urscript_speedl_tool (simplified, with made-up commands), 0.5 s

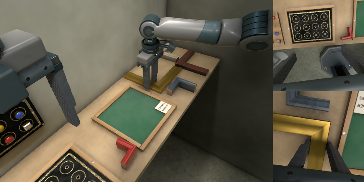R 36 535 642, 0 100 0, -59 0 -81, 48. L -165 253 153, 0 100 0, 54 0 84, 128. Base. Camera 553, -3 67 74, 100 5 0

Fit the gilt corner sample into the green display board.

right: speedl(in_tool([0.001, 0.002, -0.025, 0.00, 0.00, 0.02]), a=5)
right: rq_move(185)
left: speedl(in_tool([0.000, 0.000, 0.000, 0.00, 0.00, 0.00]), a=5)
left: rq_move(0)
set_base([0.000, 0.000, 0.000])
